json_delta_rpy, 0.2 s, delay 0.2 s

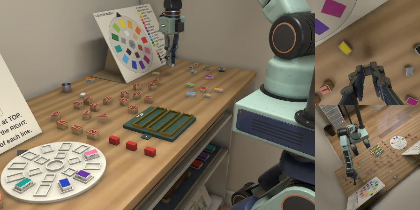R 593 -196 67, 1 0 -100, -8 -100 0, 16. Base. Camera -228 817 435, 61 -69 -40, -75 -66 0

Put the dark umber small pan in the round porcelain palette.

{"arm": {"position": {"x": -18.5, "y": 44.8, "z": 0.9}, "rotation": {"roll": -0.3, "pitch": 0.2, "yaw": 0.9}, "grip": 0.07}}
